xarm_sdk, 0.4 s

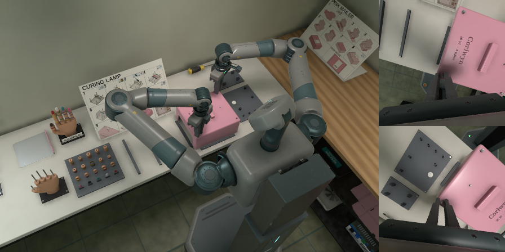R 569 -128 127, 0 0 -100, -47 88 0, 15. L 381 88 127, -1 0 -100, 44 -90 0, 15. Base. Camera -354 589 1464, 49 -30 -82, -47 -88 4
right.set_servo_cartesian([569.5, -128.3, 127.0, 179.8, -0.1, -151.7])
right.set_gripper_position(98)
left.set_servo_cartesian([380.7, 88.3, 127.1, -179.9, 0.6, 25.9])
left.set_gripper_position(103)
base.move(0.0, 0.0, 0.0)

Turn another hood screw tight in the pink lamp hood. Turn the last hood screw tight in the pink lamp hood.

right.set_servo_cartesian([569.6, -128.4, 127.4, 179.7, -0.1, -122.8])
left.set_servo_cartesian([380.9, 88.3, 127.0, -179.6, 0.4, 54.8])
base.move(0.0, -0.1, 0.0)
